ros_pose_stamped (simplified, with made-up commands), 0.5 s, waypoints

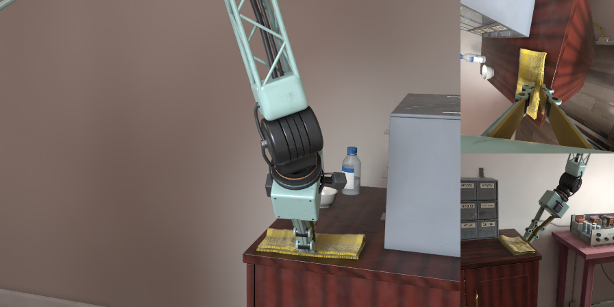R 549 -643 843, 64 6 -77, -76 -7 -64, 15. Camera -676 -931 1286, 92 34 -20, 35 -94 -1
pose: {position: {x: 0.5495, y: -0.6432, z: 0.8433}, orientation: {x: -0.695, y: 0.633, z: -0.229, w: 0.253}}
gripper: {position: 0.0147}

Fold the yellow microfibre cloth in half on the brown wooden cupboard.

pose: {position: {x: 0.5168, y: -0.6466, z: 0.8977}, orientation: {x: -0.698, y: 0.630, z: -0.229, w: 0.253}}
gripper: {position: 0.0705}
